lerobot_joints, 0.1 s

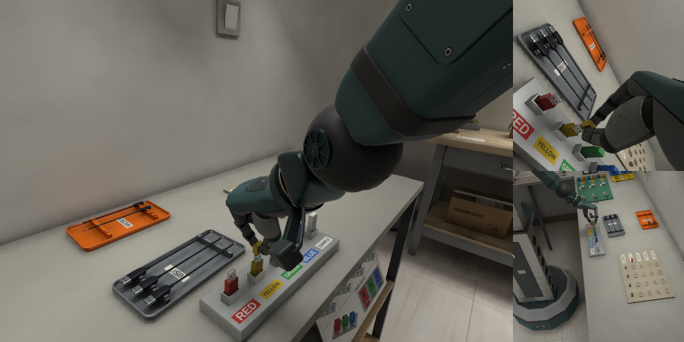R joints 107 14 126 -7 -28, -98 -497 84, -34 -13 -93, 8 -99 11, 0, tips 16 36 124, 16 56 125, 7 44 67. Torso joints 517. Base. Camera 167 -253 328, -67 -65 -35, -71 71 5
{"j1.pos": 107.3, "j2.pos": 14.3, "j3.pos": 126.0, "j4.pos": -7.5, "j5.pos": -27.9, "grip.pos": 0, "thumb_x.pos": 15.9, "thumb_y.pos": 35.6, "thumb_z.pos": 124.2, "index_x.pos": 16.0, "index_y.pos": 56.4, "index_z.pos": 125.5, "middle_x.pos": 6.8, "middle_y.pos": 43.9, "middle_z.pos": 67.1, "t1.pos": 516.9, "forward.pos": 0.0, "left.pos": 0.0, "turn_left.pos": 0.0}

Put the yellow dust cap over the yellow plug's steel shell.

{"j1.pos": 107.1, "j2.pos": 14.4, "j3.pos": 126.2, "j4.pos": -8.1, "j5.pos": -28.2, "grip.pos": 0, "thumb_x.pos": 16.0, "thumb_y.pos": 38.3, "thumb_z.pos": 123.4, "index_x.pos": 16.0, "index_y.pos": 53.8, "index_z.pos": 125.0, "middle_x.pos": 6.3, "middle_y.pos": 43.9, "middle_z.pos": 69.3, "t1.pos": 516.9, "forward.pos": -0.1, "left.pos": 0.0, "turn_left.pos": 0.0}
